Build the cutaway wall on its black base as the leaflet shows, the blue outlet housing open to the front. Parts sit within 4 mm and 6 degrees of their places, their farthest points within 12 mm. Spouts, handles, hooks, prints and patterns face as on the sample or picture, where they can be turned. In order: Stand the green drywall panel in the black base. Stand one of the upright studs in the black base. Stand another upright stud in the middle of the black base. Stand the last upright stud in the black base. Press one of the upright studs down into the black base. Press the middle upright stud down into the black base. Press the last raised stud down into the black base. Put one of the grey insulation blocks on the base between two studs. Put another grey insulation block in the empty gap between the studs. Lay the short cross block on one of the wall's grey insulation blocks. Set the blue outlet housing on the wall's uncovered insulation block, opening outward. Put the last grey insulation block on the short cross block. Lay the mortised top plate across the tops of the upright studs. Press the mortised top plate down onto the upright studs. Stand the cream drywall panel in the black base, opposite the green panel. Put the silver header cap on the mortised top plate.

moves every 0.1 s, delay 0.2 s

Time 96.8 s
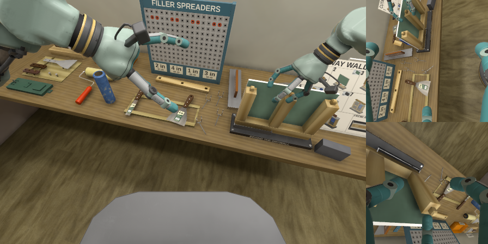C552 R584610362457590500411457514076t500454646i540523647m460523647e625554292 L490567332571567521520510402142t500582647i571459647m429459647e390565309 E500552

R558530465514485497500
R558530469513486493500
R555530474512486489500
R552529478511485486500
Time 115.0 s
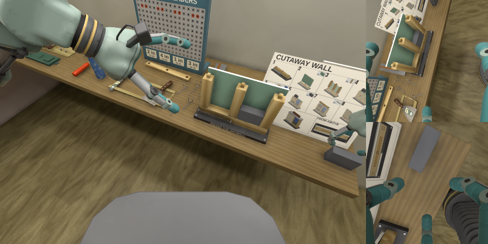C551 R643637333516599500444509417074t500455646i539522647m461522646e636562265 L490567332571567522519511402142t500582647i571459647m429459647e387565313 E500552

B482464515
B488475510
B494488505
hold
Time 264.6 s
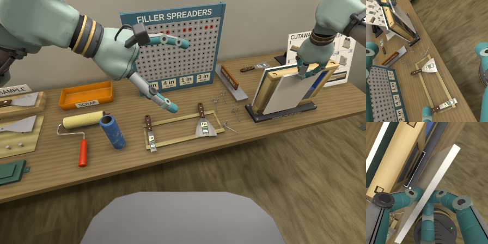C552 R609604384526595519526512404004t500485646i505505645m494505644e613557305 L490567332571567521520510402142t500582647i571459647m429459647e390566309 E500551

R497505504
R498503502
hold
hold
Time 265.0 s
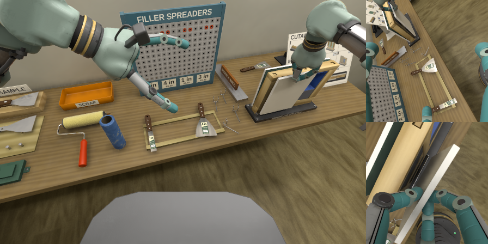C552 R608609387527594520526513404004t500485646i505505645m494505644e611560307 L490567332571567521520510402142t500582647i571459647m429459647e390566309 E500552

R498498499
hold
hold
hold
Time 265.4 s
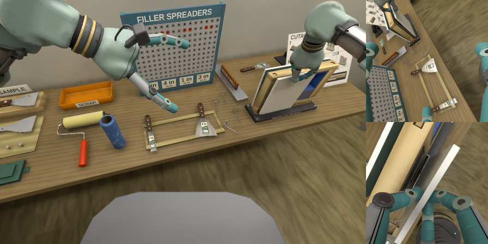C552 R608610388527594520526514404004t500485646i505505645m494505644e610560307 L490567332571567521520510402142t500582647i571459647m429459647e390566309 E500552

R499498498501500500500
R499498500503499499500
R499498502505498499500
R498498504506498499500
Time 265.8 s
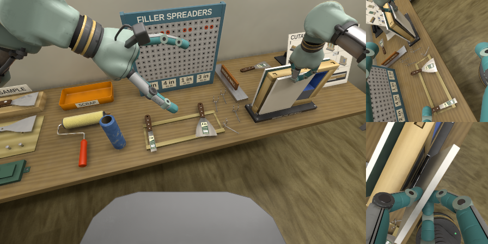C552 R608610388527594521526514404004t500485646i505505645m494505644e610560307 L490567332571567521520510402142t500582647i571459647m429459647e390566309 E500552

R498499504506498499500
R498501503
R499503501
R499505500
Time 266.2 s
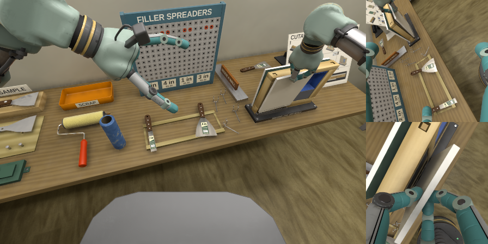C552 R608610390527593526528518406004t500485646i505505645m494505644e611561306 L490567332571567521520510402142t500582647i571459647m429459647e390566309 E500552

R499506499501500500500
R498506499
R496504498
R494502498501500500500
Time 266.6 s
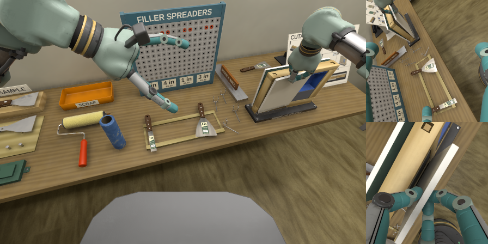C552 R608612390527592528528520406004t500485646i505505645m494505644e611563306 L490567332571567521520510402142t500582647i571459647m429459647e390566309 E500552

R492500497
R493500498
R497500499500499501500
R502500500500499502500
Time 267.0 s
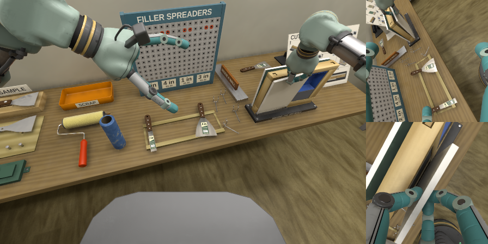C552 R607614390527592528528520406004t500485646i505505645m494505644e611564306 L490567332571567521520510402142t500582647i571459647m429459647e390566309 E500552

R505500501500500503500
R506500501500500504500
R506501501499500504500
R506501501499499504500
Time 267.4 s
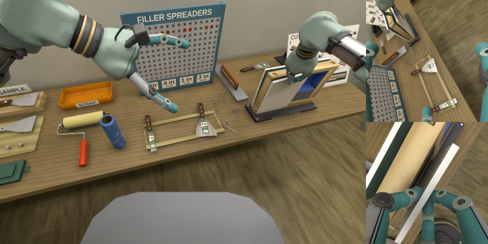C552 R607615391526592528529521406004t500485646i505505645m494505644e611564306 L490567332571567521520510402142t500582647i571459647m429459647e390566309 E500552

R506501501499499503500
R506500500499499503500
R507500500500500503500
R507500499500500503500m514490490
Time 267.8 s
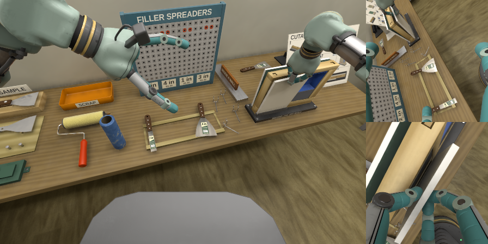C552 R609616391522594527528520406004t500485646i505505645m494505644e611564306 L490567332571567521520510402142t500582647i571459647m429459647e390566309 E500552

R506500499500500503500
hold
R502498498
hold
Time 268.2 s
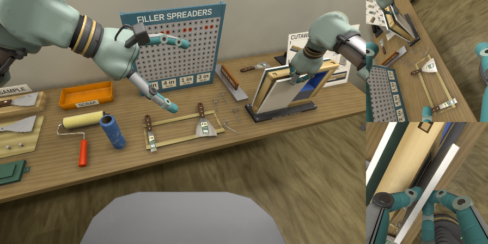C552 R611616392519595526528521406004t500484647i505505645m494505644e611565306 L490567332571567521520510402142t500582647i571459647m429459647e390566309 E500552

Rt500516492
hold
hold
R499498496t500515493i486490490m513491492
R500498495t500509495i495495495m505496496
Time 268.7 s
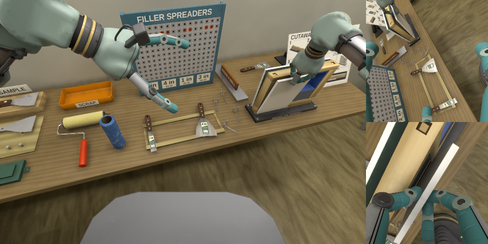C552 R612617392518595526528521406004t500484647i505505645m494505644e611565306 L490567331571567521520510402142t500582647i571459647m429459647e390566308 E500552

R500498494t500501499i506502500m494502501
R501498493t500500499i509504501m491504502
Rt500497499i511506502m489506503
Ri509505502
